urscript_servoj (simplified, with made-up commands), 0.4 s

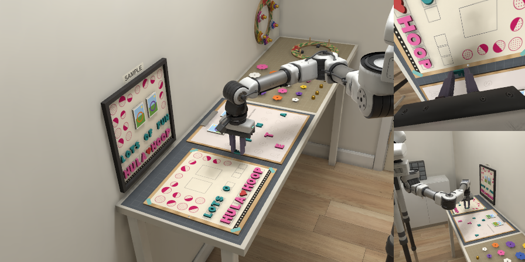R joints 57 80 -93 118 -100 92 -30, 665 18 48, 0 -1 -100, 100 1 0, 23. Torso joints 654. Base. Camera 135 1134 929, 44 -72 -54, -87 -48 -7
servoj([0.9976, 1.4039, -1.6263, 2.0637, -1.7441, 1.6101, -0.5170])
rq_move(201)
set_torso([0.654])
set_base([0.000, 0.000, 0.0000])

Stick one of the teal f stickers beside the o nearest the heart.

servoj([0.7648, 1.3807, -1.6235, 2.0791, -1.7596, 1.6236, -0.2706])
rq_move(215)
set_base([0.000, 0.000, -0.0004])
